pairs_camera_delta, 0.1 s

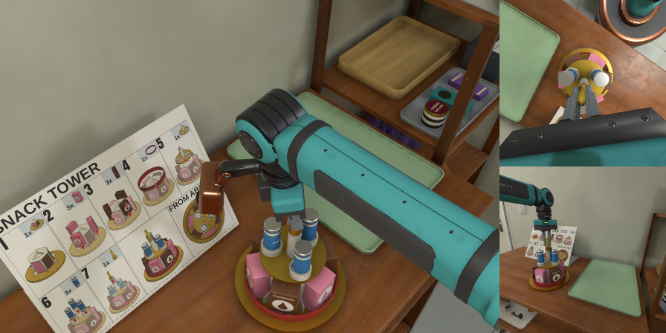R 80 90 858, 21 65 73, -1 74 -67, 11. Camera 918, -1 -66 -75

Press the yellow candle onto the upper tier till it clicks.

position x=+0 y=+4 z=+5 rotation rx=+0.0 ry=-0.1 rz=+0.1 grip=-10
